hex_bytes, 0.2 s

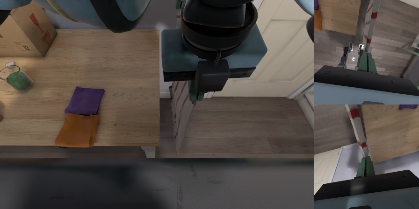R 68 227 488, -13 96 26, -99 -13 -3, 2. L 71 227 164, 9 99 9, 100 -9 -1, 2. Base. Head 0 58. Camera 1335, 0 85 53, 100 0 0

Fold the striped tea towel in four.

800800800800800800FFF800800800800800800FFF800800800800800
